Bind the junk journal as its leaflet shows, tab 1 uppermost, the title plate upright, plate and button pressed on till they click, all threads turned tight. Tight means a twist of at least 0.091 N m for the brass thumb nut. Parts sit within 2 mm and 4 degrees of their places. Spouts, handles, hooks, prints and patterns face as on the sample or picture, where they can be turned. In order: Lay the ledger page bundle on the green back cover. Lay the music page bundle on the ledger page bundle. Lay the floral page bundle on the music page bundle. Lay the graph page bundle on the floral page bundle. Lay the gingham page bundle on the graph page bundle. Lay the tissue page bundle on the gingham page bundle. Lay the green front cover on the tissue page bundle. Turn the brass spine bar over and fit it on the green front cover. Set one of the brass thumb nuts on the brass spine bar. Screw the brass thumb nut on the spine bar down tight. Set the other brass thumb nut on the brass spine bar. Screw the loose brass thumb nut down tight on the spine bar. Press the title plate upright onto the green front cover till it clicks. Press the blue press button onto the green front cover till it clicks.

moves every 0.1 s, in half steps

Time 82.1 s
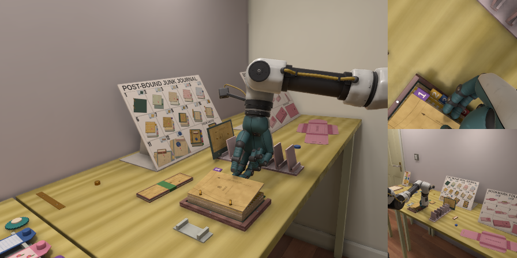C515 R520563391451560437538580547015t515532624i524562625m507562625r490541564l479539557e605515366

R498434506529492483500r500500502
R496432511528484486500r500500502
R493442521526476492500
R493456532524470498500
R494466536521468501500
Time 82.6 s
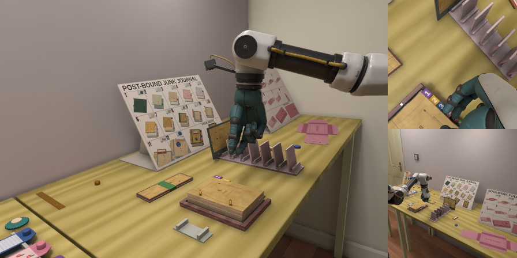C515 R520551396465576446534564568015t515532625i524562625m507562625r490540566l479539559e597510363

R494470536520466503500
R494472536520466503500
R494472536520466503500
R495474539520466503500
R495474539518466502500
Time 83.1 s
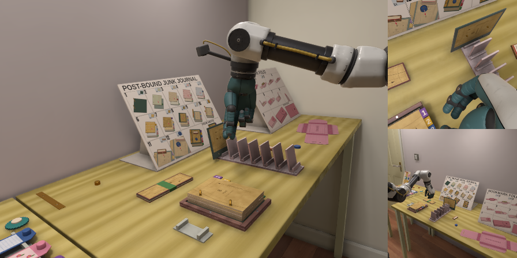C515 R518545406479585451510552585015t515532625i524562625m507562625r490540566l479539559e594507367

R494476542518466502500
R495478545520466503500
R495480547520468503500
R496480547520468503500
R497484552520466503500
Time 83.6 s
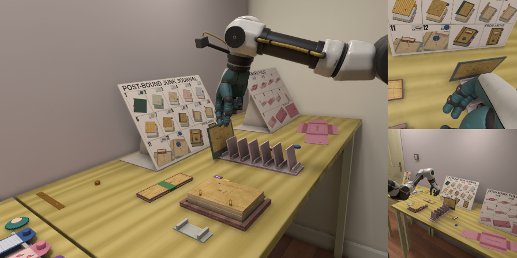C515 R517540419491592462482536591015t515532625i524562625m507562625r490540566l479539559e593504372

R498488556520466503500
R498490563520466503500
R496494566520466503500
R498498567520468505500
R498496569520468505500
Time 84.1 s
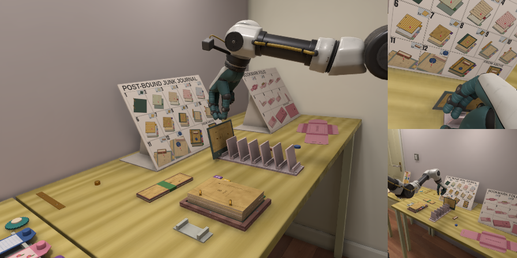C515 R516540438498597478452519586015t515532625i524562625m507562625r490540566l479539559e594501381

R498496569520466503500
R499498570520466503500
R500500568520466503500
R503504560518468502500
R508510545518470502500
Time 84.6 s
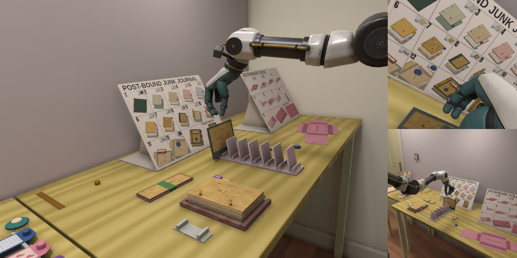C515 R516541456501600494429505570015t515532625i524562625m507562625r490540566l479539559e594495389

R512518527516476503500
R511514512509484503500
R506506502504492501500
R503498499
hold
R503496499502500501500
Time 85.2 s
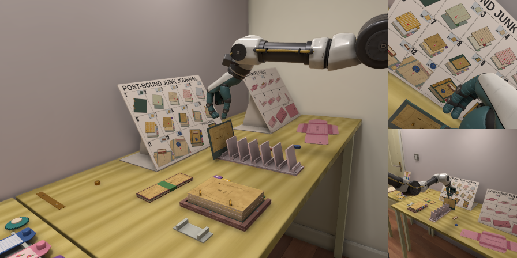C515 R517544459500600500422501562015t515532625i524562625m507562625r490540566l479539559e596495391

hold
hold
R503508497
R503522497
R503528497
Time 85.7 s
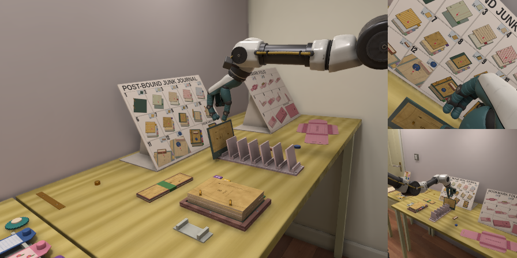C515 R518546459500600500422500562015t515532625i524562625m507562625r490540566l479539559e597496391

R503524497
R501520496
R501520496
R501510496
hold
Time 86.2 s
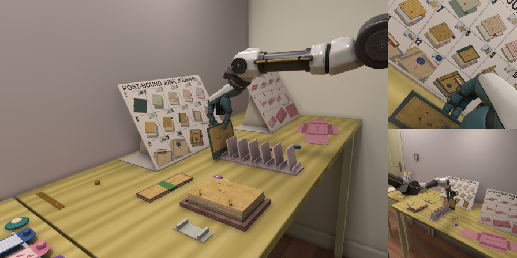C515 R518553459500600500422500562015t515532625i524562625m507562625r490540566l479539559e596495390

hold
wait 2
Rt500506500i500495500m500496500
R501496498
Rt500506500i500495500m500496501
Rt500506499i500495500m500495500
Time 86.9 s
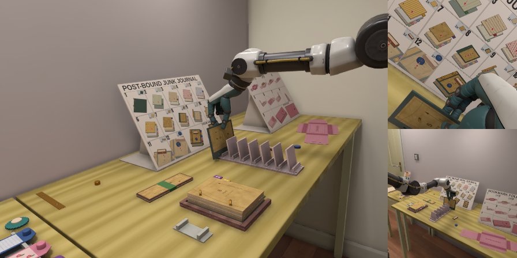C515 R518553459500600500422500562006t515536625i524558625m507558625r490540566l479539559e596495390

Rt500505500i500495500m500495500
Rt500503500i500495500m500494500
Rt501508497i499496498m499496498
R503498497t503526487i497488494m498489493r500500497l500501498
Rt506540475i495481489m498483488l500500497
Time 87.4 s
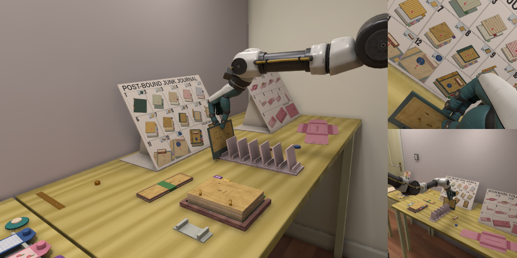C515 R518553459500600500422500562000t515540625i524553626m506554625r490540566l479539559e596495390

Rt507542472i494479488m498480487r500500497l501500497
Rt507541473i494478488m499480487r500500497l501501498
Rt507540474l501501498
R499486497r500500497l500500498
R496472499l500500498
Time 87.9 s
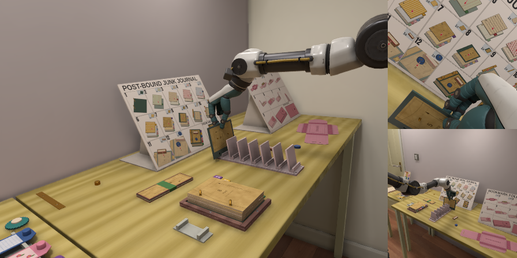C515 R518553459500600500422500562000t515542623i525553625m506554625r491540561l479540555e596495390

R494450500497504501500r499500497l500500498
R490432499494510500500
R486414493488516498500r500501498l500501498
R481396487482524498500
R481402475478528497500
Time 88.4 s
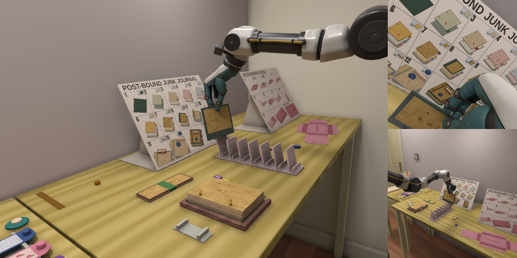C515 R515538459500600494427504568000t515542623i525553625m506554625r490541558l479540552e592490392

R483424458478530497500r499501499l500501499
R484462435476532496500
R487498420475532498500
R490524406475534498500r500501499
R491536402476532496500
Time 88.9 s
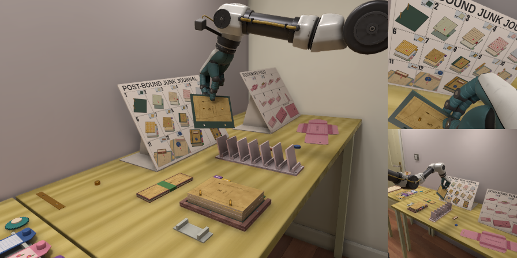C515 R510528442497596472451523584000t515542623i525553625m506554625r490542556l478541551e587490386

R492538400476532496500
R493540398475532498500
R496538406475532498500
R499536415473532497500
R507532430474532495500
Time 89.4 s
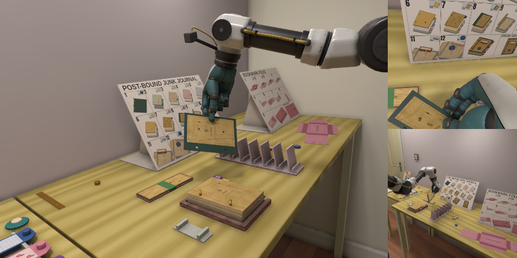C515 R508538417489588454477543587000t515542623i525553625m506554625r490542556l478541551e587498374

R512530441476532496500
R517526451476532496500
R521526457475532498500
R526524462475532498500
R526524467475534498500
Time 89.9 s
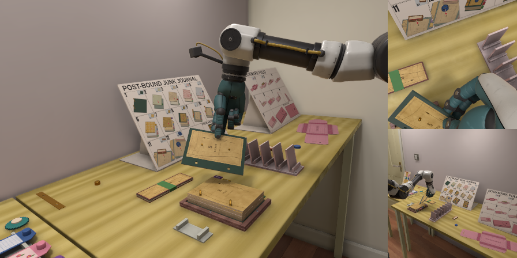C515 R512546405476577441503561579000t515542623i525553625m506554625r490542556l478541551e592504370

R529522470476532496500
R529522472476532496500
R531522472475532498500
R531522472475532498500
R530522474475532498500
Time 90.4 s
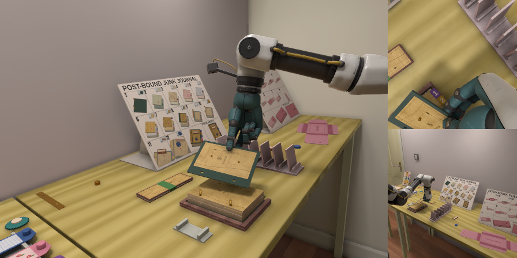C515 R519552397459564435525576560000t515542623i525553625m506554625r490542556l478541551e601511370

R526520475477530499500
R522516480484522499500
R515508486490514499500
Rt506539475i493477488r500501500
R501498496498502499500
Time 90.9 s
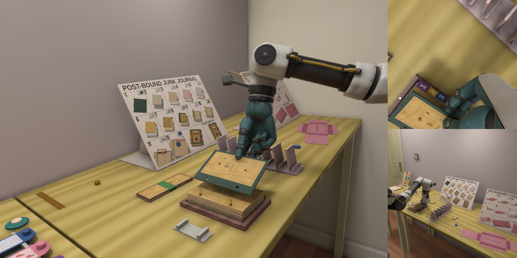C515 R523556394449557436535582545000t515542623i525553625m506554625r490542556l478541551e607515369

hold
R501496498
hold
R501496496499500502500
R497504490492500506500
R492510487486502510500
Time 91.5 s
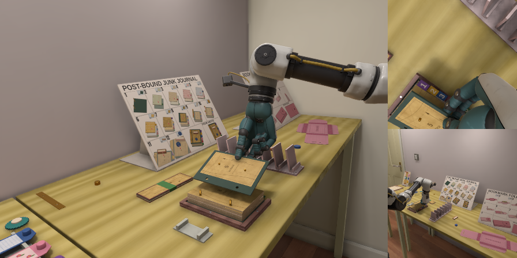C515 R522556393448555434534584543000t515542623i524553625m506554625r490543556l478541551e608515370

R491514484482502511500
R489516483481502512500
R493520485483500511500
R495522490488500511500
R498518493494500506500
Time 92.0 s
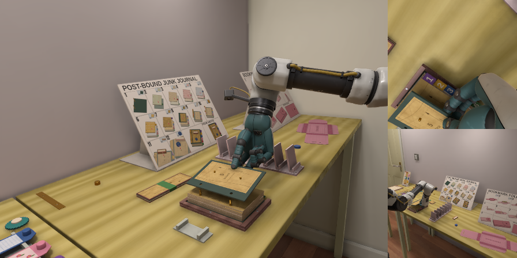C515 R519561390443539428526592529000t515542623i524553625m506554625r490543556l478541551e610515372

R501514496
R501512496
R501512496
R501508498
R500506500
